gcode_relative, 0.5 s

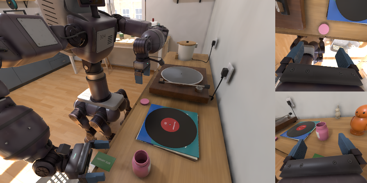R 522 -585 86, 90 42 -7, 42 -91 -1, 94. L 507 -147 173, 1 0 -100, -7 -100 0, 94. Camera 723 -738 507, -33 76 -57, 93 37 -4

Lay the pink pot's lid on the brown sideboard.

M2
